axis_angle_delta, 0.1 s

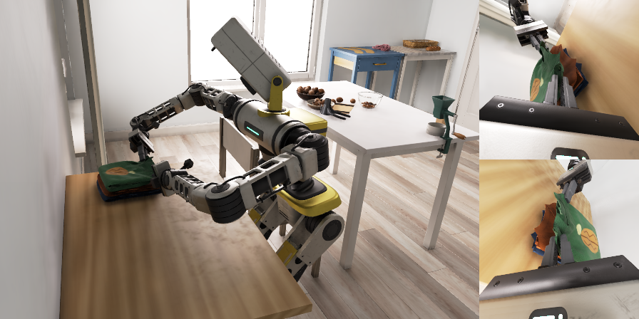R 370 -377 66, 19 91 -36, 57 19 80, 8. L 371 -209 67, 5 -93 -37, -22 36 -91, 8. Base. Camera 728 1042 710, -44 -80 -41, -88 47 3

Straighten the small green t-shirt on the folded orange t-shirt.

right position: 0.1 -0.4 0.0; rotation: -0.82 -0.09 -0.57 0.2; gripper: 0.7
left position: 0.1 0.2 0.0; rotation: 0.92 -0.05 0.38 0.2; gripper: 0.7
base: 0.0 0.0 0.0
